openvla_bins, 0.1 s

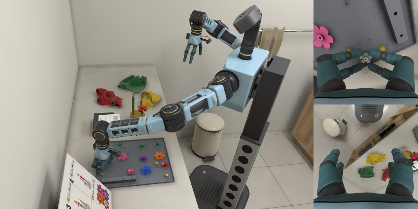R 206 -276 1519, -5 80 59, -53 48 -70, 112, tips 19 -66 131, 19 66 131, -19 66 131, -19 -66 131. L -245 288 1257, -6 80 60, -39 53 -75, 11, tips 19 14 109, 19 -13 109, -19 -14 109, -19 13 109. Base. Camera 1855, 6 -80 -59

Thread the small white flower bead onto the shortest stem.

128 128 128 128 128 128 255 128 128 128 128 128 128 128 128 128 128 128 128 128 131 130 128 128 128 25 128 128 128 128 128 128 128 128 128 128 128 128 128 128 128
